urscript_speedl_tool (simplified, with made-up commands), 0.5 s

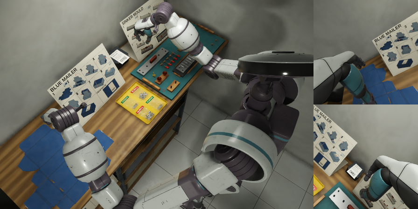R -50 1083 1149, 1 100 4, -92 -1 40, 17, tips 22 29 153, 23 79 155, 9 55 93. L -410 1078 554, 0 100 0, 86 0 -52, 119, tips 21 13 152, 30 -130 154, 6 -130 154. Base. Camera 1342, 3 84 54, 100 -3 0

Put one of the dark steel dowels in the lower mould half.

right: speedl(in_tool([-0.008, -0.106, 0.127, -0.02, -0.13, -0.59]), a=5)
right: rq_move(239)
right: set_thumb([-0.001, 0.010, 0.001])
right: set_index([0.000, -0.005, 0.001])
right: set_middle([-0.002, 0.000, 0.000])
left: speedl(in_tool([0.000, 0.000, 0.000, 0.00, 0.00, 0.00]), a=5)
left: rq_move(0)
left: set_thumb([0.000, 0.000, 0.000])
left: set_index([0.000, 0.000, 0.000])
left: set_middle([0.000, 0.000, 0.000])
set_base([0.000, 0.000, 0.000])
